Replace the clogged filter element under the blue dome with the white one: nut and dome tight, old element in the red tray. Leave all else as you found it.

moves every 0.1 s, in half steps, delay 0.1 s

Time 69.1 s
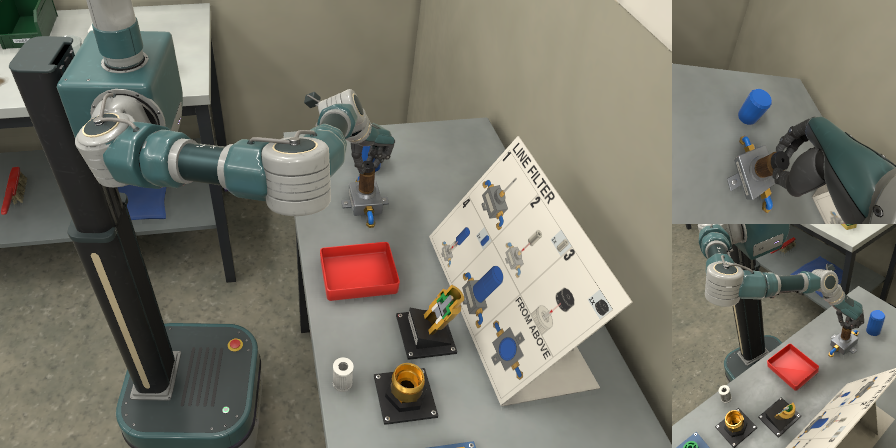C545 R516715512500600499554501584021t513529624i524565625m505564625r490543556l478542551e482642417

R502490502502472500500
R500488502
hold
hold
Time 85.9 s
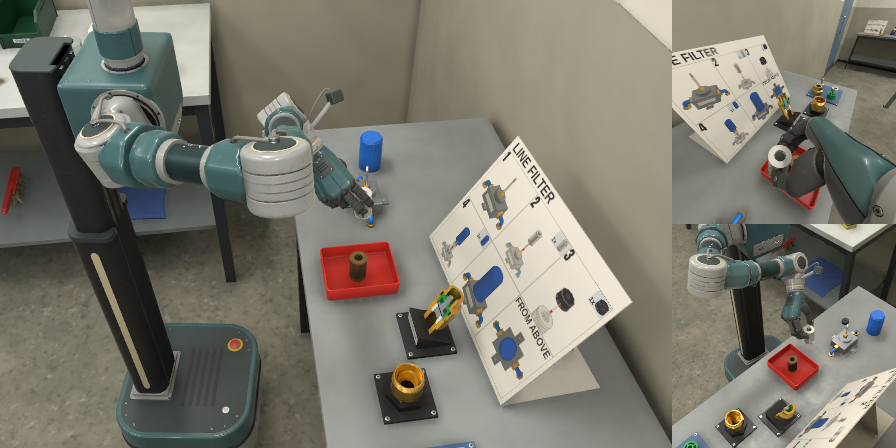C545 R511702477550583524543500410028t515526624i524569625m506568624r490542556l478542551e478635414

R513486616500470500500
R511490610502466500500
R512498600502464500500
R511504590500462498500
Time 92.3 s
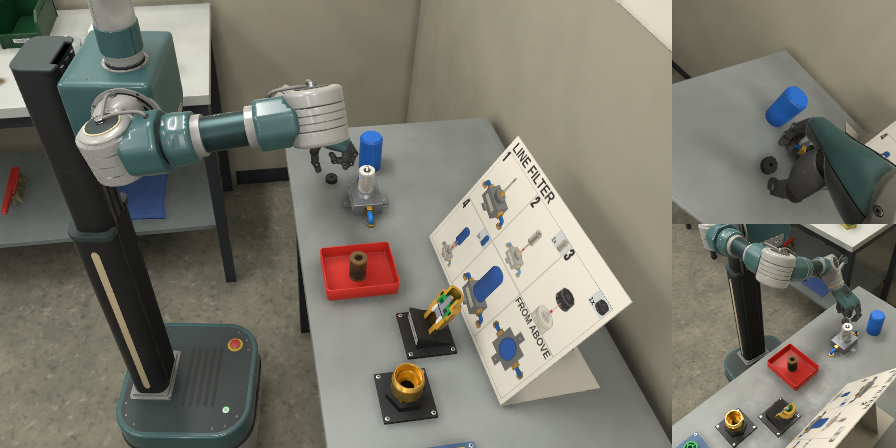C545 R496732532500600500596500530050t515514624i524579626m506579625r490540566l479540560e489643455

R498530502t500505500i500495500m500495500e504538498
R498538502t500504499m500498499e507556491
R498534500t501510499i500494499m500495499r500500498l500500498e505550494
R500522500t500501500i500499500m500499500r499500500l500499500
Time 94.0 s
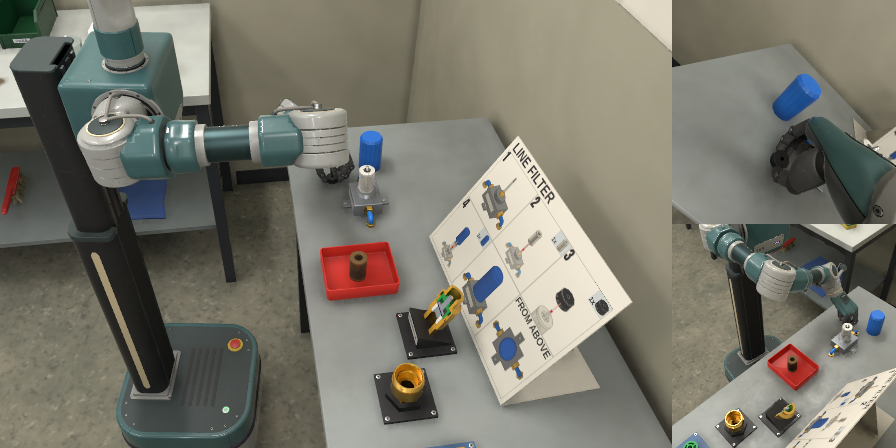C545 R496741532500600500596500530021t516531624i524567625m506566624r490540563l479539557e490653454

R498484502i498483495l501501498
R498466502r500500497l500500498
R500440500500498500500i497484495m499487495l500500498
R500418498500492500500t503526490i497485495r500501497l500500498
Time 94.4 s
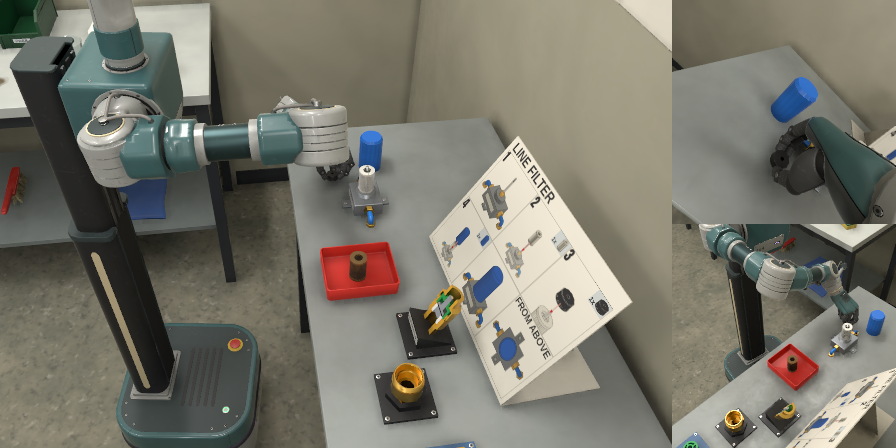C545 R496734533500600500595500530021t515530624i525566625m506566625r490540560l479540554e489649453

R507408491500478500500
R516406481500460500500r500501498l500501498
R529410471500442502500
R538418462500432502500
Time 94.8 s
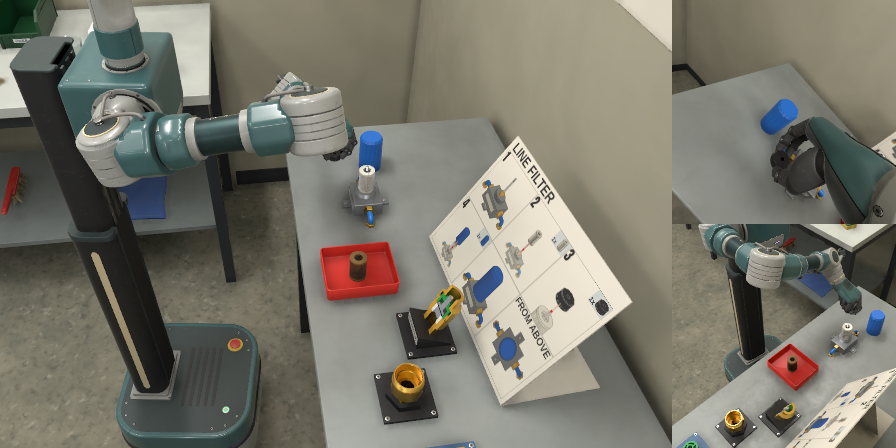C545 R498718530500600500587500549020t515530624i524566625m505565625r490541557l478541552e486635439

R547442452500436500500r499501499l500501499
R551468449502448500500
R553490449502462500500
R551498453500472500500r500502499e487510450
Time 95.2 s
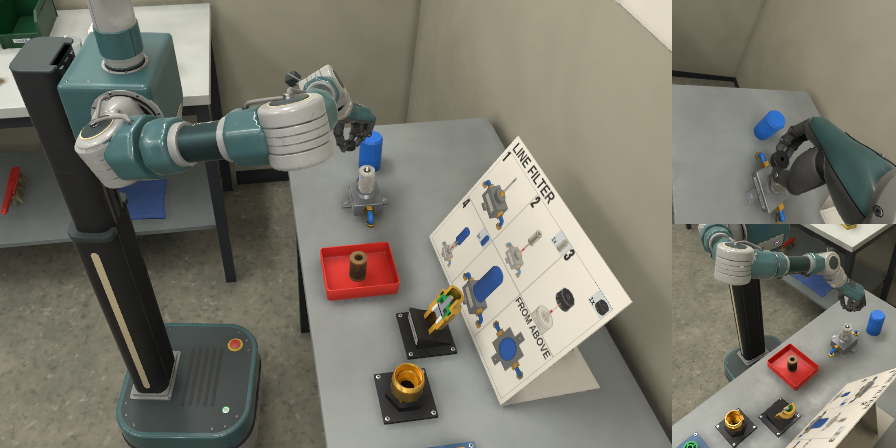C545 R508707520500600500560500580020t515530624i524566625m505565625r490542556l478542551e480631422

R538502464500480500500e493512469
R524502476500486500500
R509502489
hold
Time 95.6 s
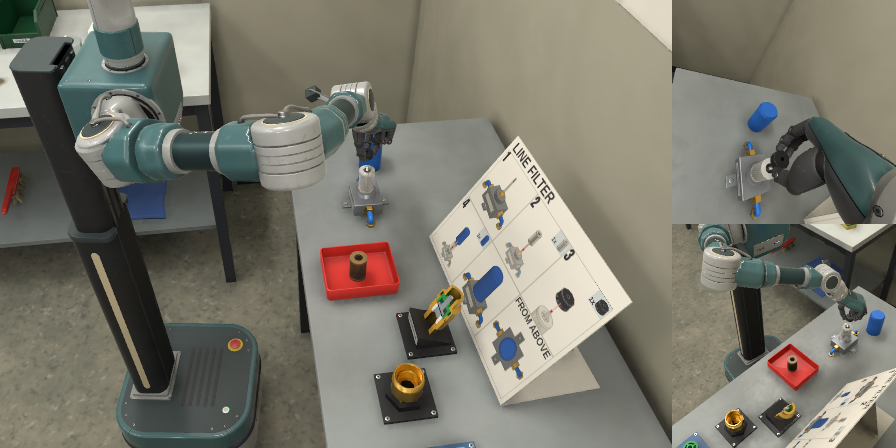C545 R516708513500600500549500587020t515530624i524566625m505565625r490543556l478542551e479633417

hold
hold
R498500502
R498502502
R498508500
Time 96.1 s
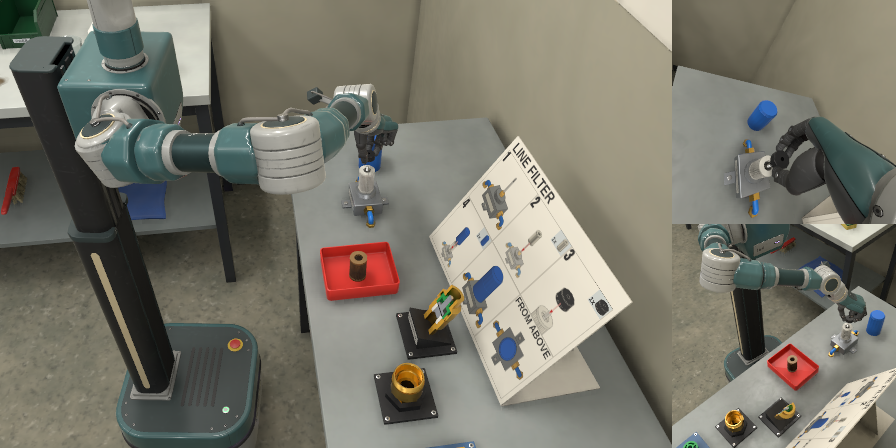C545 R516708512500600500549500587020t515530624i524566625m505565625r490543556l478542551e479633417

R496514500
R494520499
R496520500
R498518502
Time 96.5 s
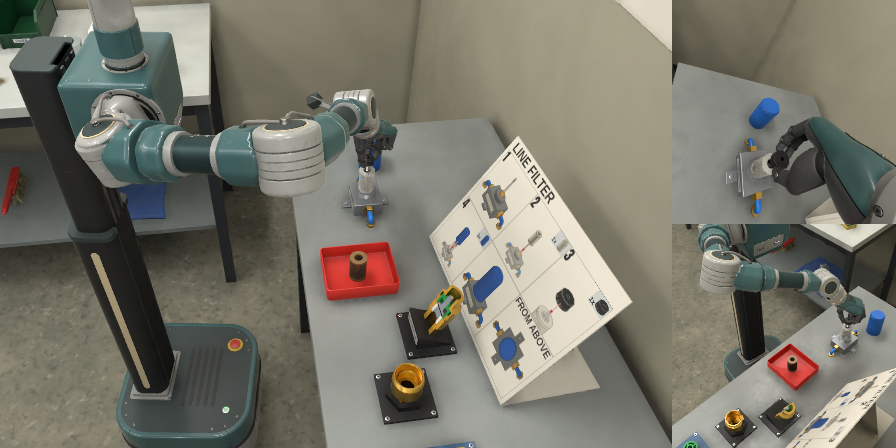C545 R515712512500600500549500587020t515530624i524566625m505565625r490543556l478542551e480635417

R498514502
R498510502
hold
hold
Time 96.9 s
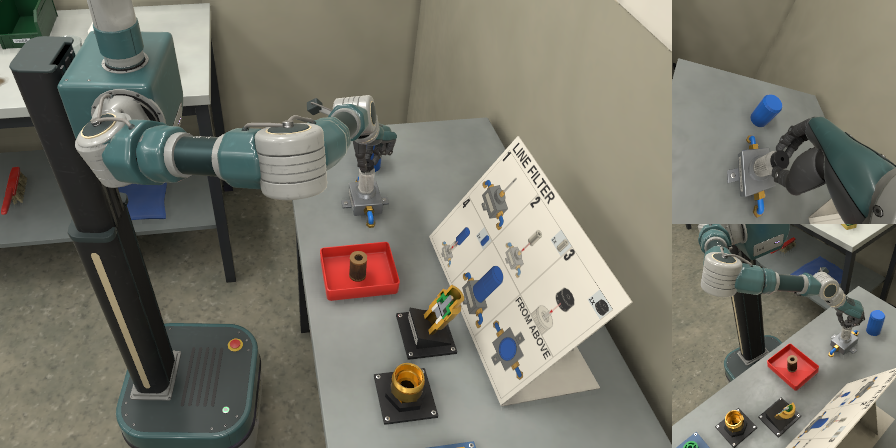C545 R515714512500600500549500587020t515530624i524566625m505565625r490543556l478542551e480636417

hold
hold
hold
R498500504
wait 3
R498502502
R498506502
R498508502
R498508504500504498500t502526491i497484495m501488496
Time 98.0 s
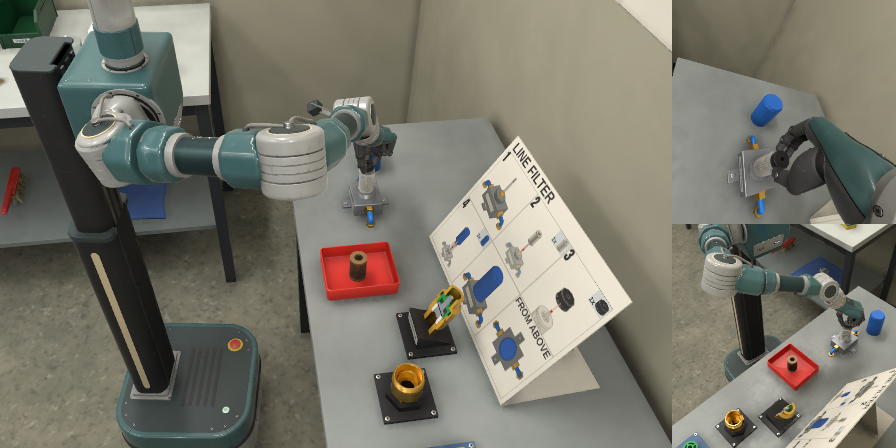C545 R516715512500600500549500587020t515530624i524566625m505565625r490543556l478542551e481636417

R496506504498524500500e504516500
R494502503498548500500e507540493
R496502502500562500500e510554497
R496502502500572500500
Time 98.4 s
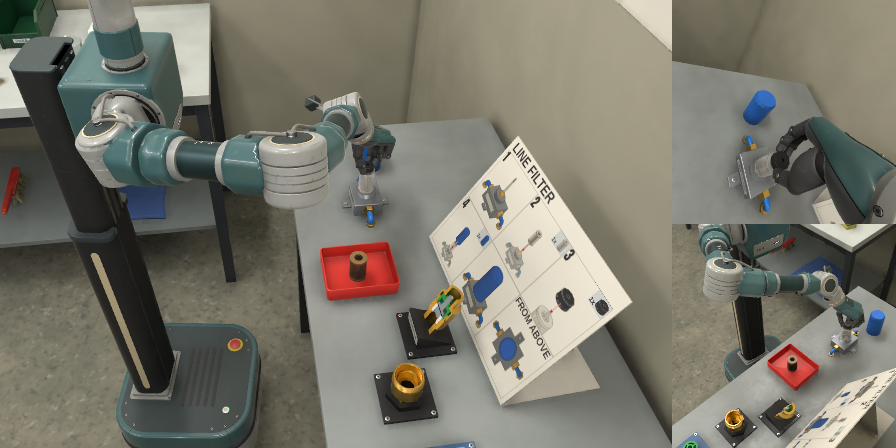C545 R515715512500600500571500570021t513530624i524565625m507566625r490543556l478542551e482643417

R496504504500590500500t505527490m499488495
R495504506498606500500
R495502506498616500500
R495502506498622500500
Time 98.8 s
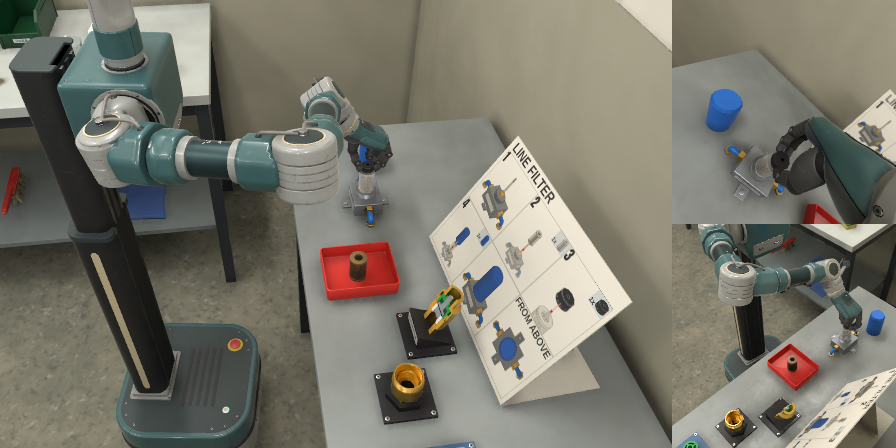C545 R515715513500600500600500507021t513530624i523565625m506565625r490543556l478542551e487645430

R495502506500626500500
R495502508500626500500t506527490
R495502506498624502500e504518601
R497502508498624502500e499536588
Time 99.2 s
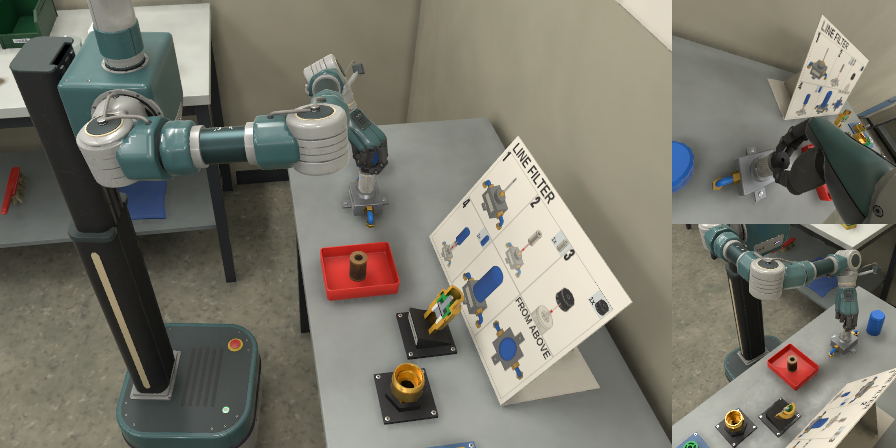C545 R516715513500600500560500420021t513530624i523566625m506566625r490543556l478542551e489649451

R497502508498624502500e496538580
R497502506500624502500e493516572
R497502506500624500500e490488565
R497502506500624500500e489490549
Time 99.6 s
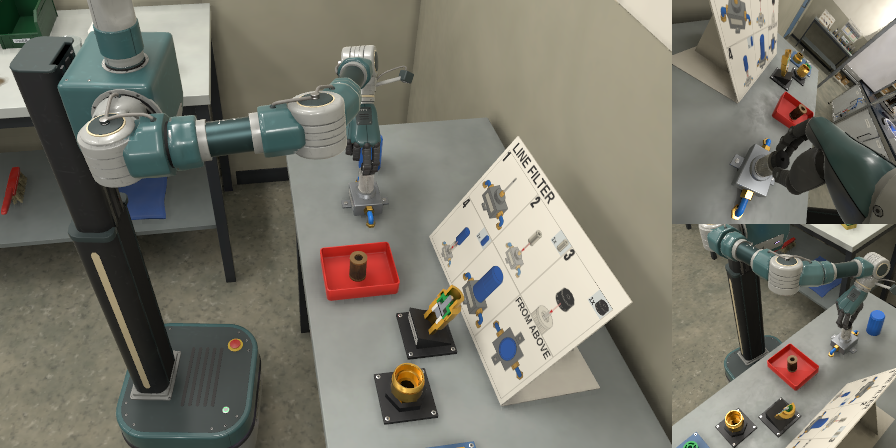C545 R516715513500600499476500403021t515531624i524566625m506566625r490543556l478542551e488652466

R500500504502624500500e495506530
R500500504502624500500
R500502502502626500500
R500502502502626500500
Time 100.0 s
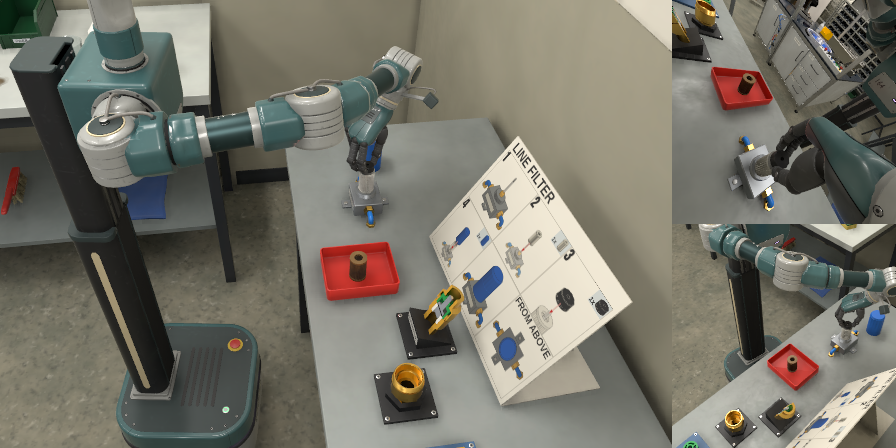C545 R517715513500600500415500448021t516531624i524567625m506566625r490543556l478542551e488655467

R500502500502624500500
R498502500502624500500
R498502500502626500500
R498502500502626500500
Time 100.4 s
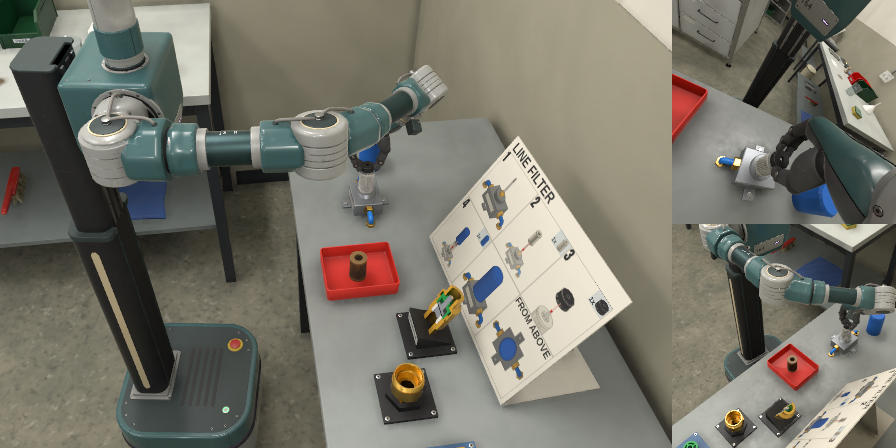C545 R517715512500600499406501533021t516530624i524567625m506565625r490543556l478542551e490657447

R498502500502626500500
R496500500502618500500e479476387
R496500502502576500500
R496500502502530500500
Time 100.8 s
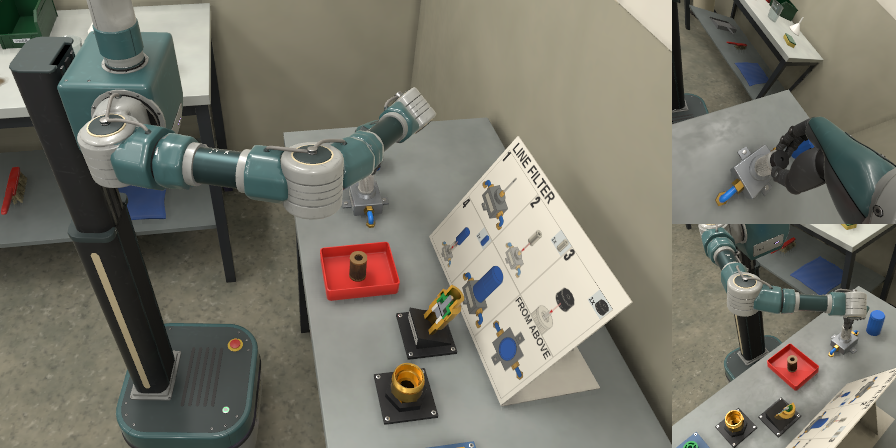C545 R516715512500600500455500589021t516530624i524566625m506565625r490543556l478542551e486653426

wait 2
Rt502520493i498487496m500491497
R498498504t501507498i499496499m500497499
Rt500499500i500501500m500501500
Rt500499500i500502500
R498500502500488500500t500499500i500502500m500502500
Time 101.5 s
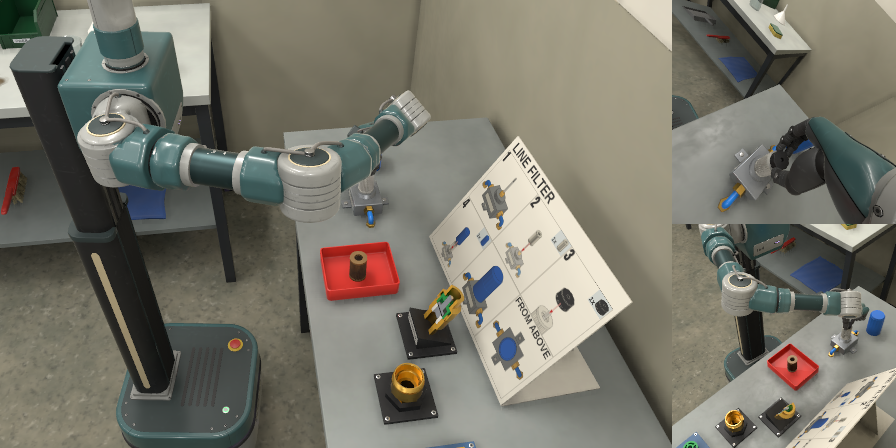C545 R516715512500600500456500590025t515528625i524568625m506567625r490543556l478542551e486653425

R498500502500468500500t500499500i500502500m500503500
R498500502498432500500t500494500i500505500m500506500r500499501l500499501
R498500504498400498500t500491500i500506500m500509500r500499502
R495498506500382500500t500493500i500504500m500506500r500498506l501498505
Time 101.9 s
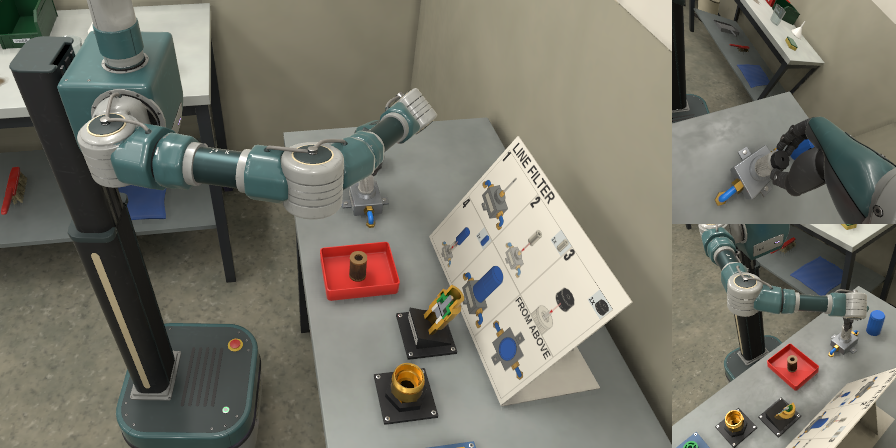C545 R516715512500600500429500570033t515524625i524572626m506572625r490543556l478541551e489656437

R496498504500378500500i500501500m500501500r500499504l501499504
R496498502498378500500r500499506l501499506
R496498502498380500500r500499505
R496498502498380500500r500499503l500499503
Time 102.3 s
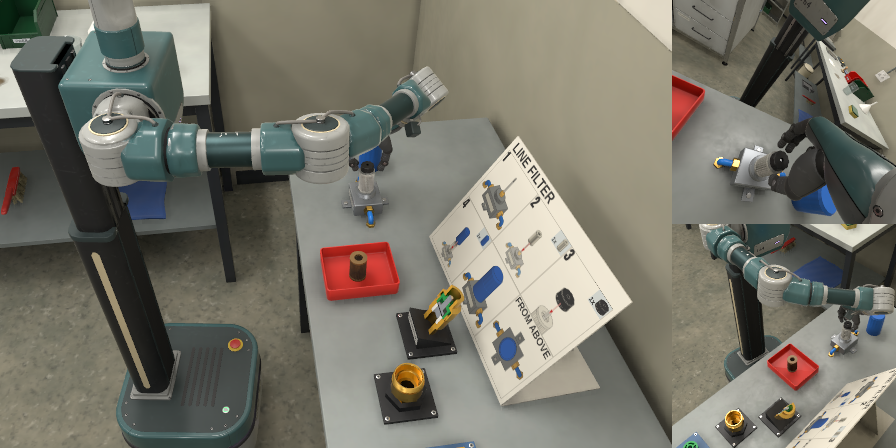C545 R516715512500600501400500491041t515519625i524574626m506575625r490541563l479539557e489657460

R496498502498378498500t500501500r500500502
R496498500498378498500r500500501l500500501e490464537
R498498500498378498500e495470514
R498498498498380500500e501486492
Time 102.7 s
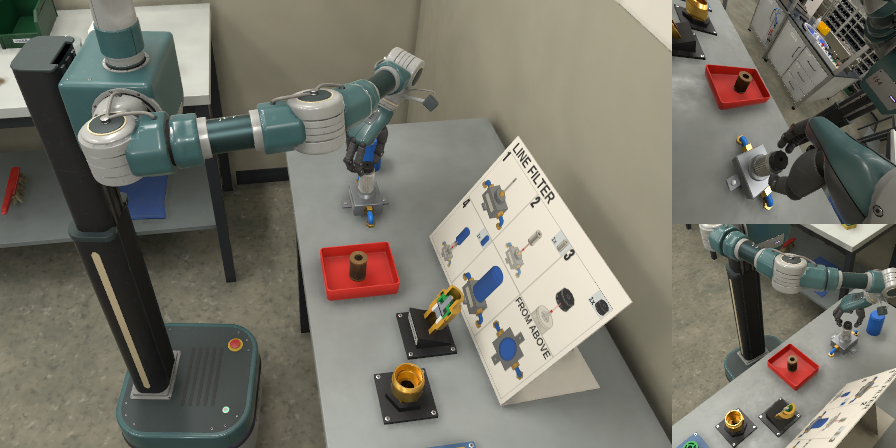C545 R516715513500600501451501413040t515519625i524574626m506574625r490540566l478539559e488651467

R498500500498380500500e505502468
R498500500498380498500e509508455
R498500500500380498500e508498440
R498498500500380500500
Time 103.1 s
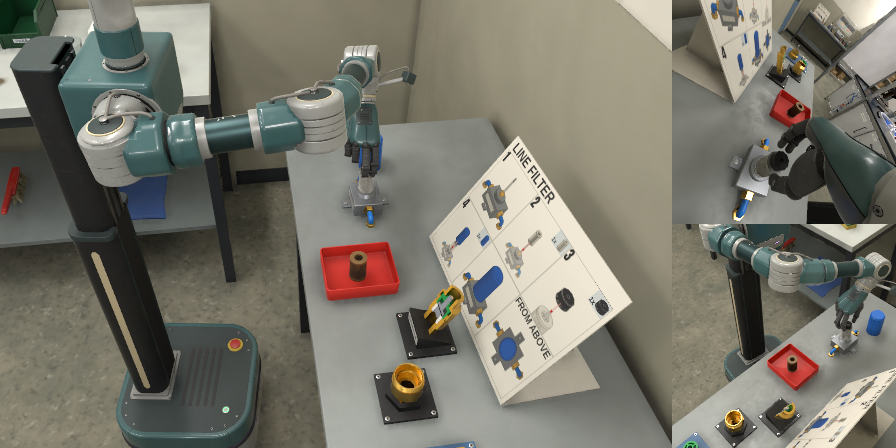C545 R516715513500600500535500406040t515520625i524574626m506574625r490540566l478539560e489651458

R500498500500380500500
R498500502500380500500
R498500502500380500500
R498498500500380500500
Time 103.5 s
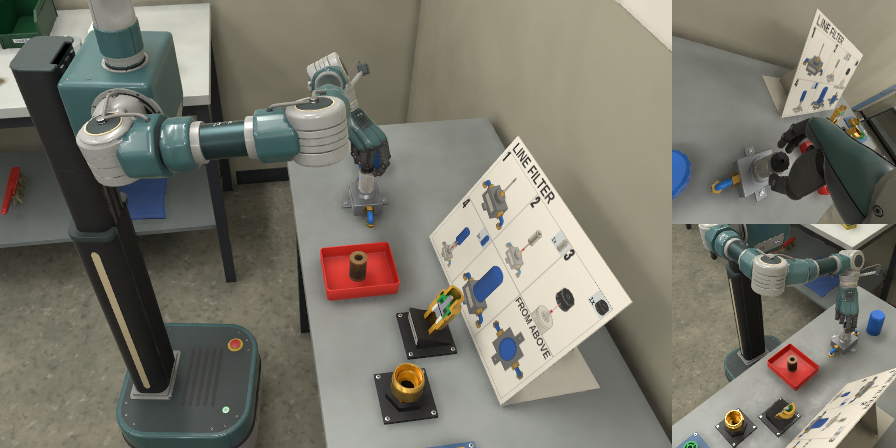C545 R516715513500600500590500456040t515520625i524574626m506574625r490540566l478539560e488644442

R498498500500380500500
R498500500502382500500
R500500502502386500500
R500500502502402500500
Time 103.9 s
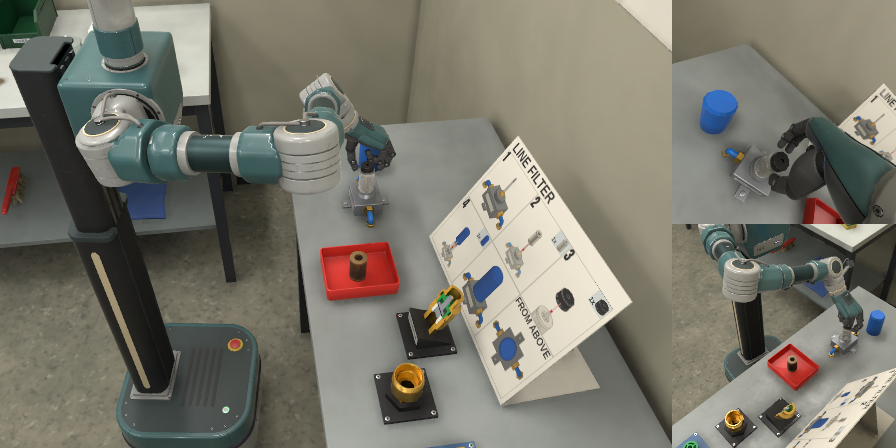C545 R515715513500600499587501549040t515520625i524574626m506574625r490540566l478539560e484643422

R502498502502418500500
R500498502502426502500e490492481
R502498502502446502500e493484491
R502498502502474500500
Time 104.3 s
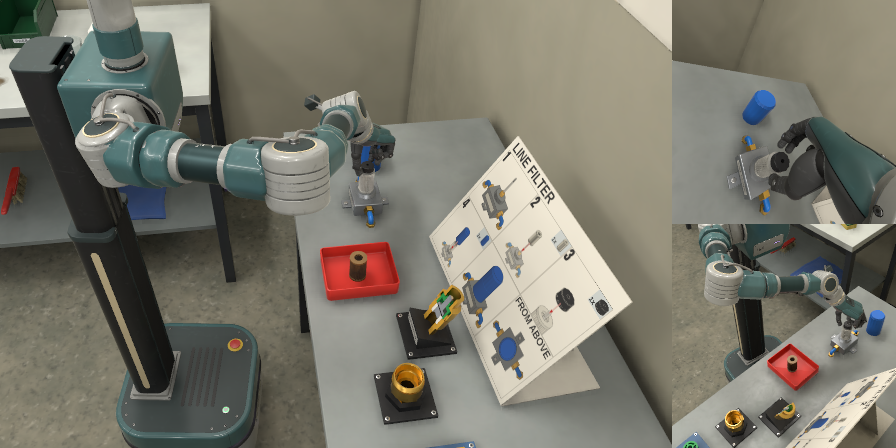C545 R515715513500600499554501584040t515520625i524574626m506574625r490540566l478539560e481641417

hold
hold
Rt500501500i500499500
Rt500506500i500493500m500494500
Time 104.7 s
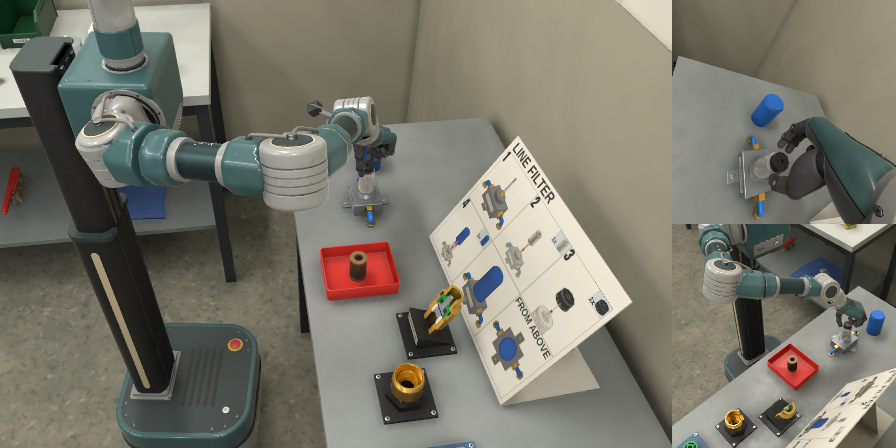C545 R516715513500600500548500588040t515520625i524574626m506574625r490540566l478539560e481640417

Rt500512500i500488500m500489500
Rt499512500i500487500m500488500
Rt499502500i500494500m500493500
Rt500503499i500498499m500500499
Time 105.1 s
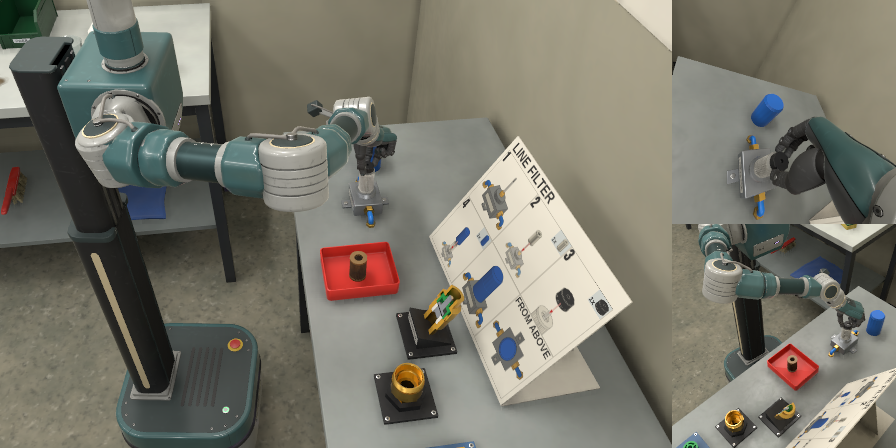C545 R516715513500600500549500587025t515525625i524564626m506565626r490540566l478539560e481640417

Rt501515495i499493497m500495497r500500499l501500499
R498500502t502526491i498489496m500491496r500500497l501500497
Rt503531489i497485495m500488495
R498498504500518500500r500500497l501500497e502512498
R498500504500544500500m499487495r500500497e504528496
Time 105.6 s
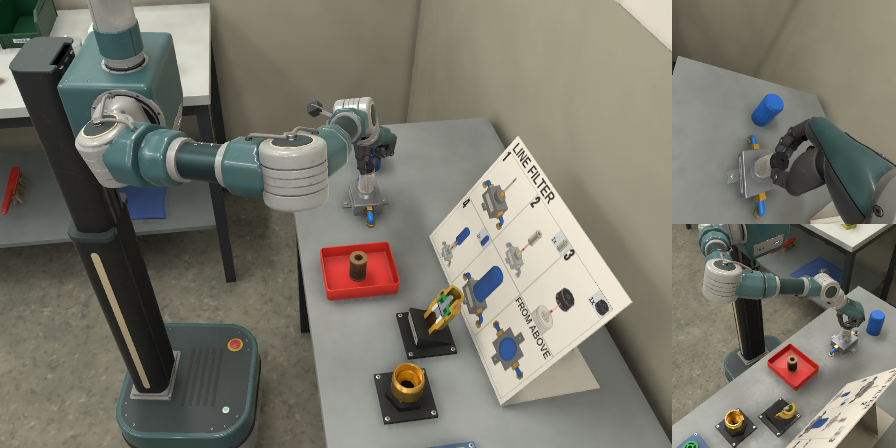C545 R516715513500600500552500585021t515528624i524563625m507564625r490540563l479539556e481641417

R500500502500564500500l500500498
R500498502500574500500r500500497l500500498
R498500502498590500500
R498500502500606500500r500501497l500501498
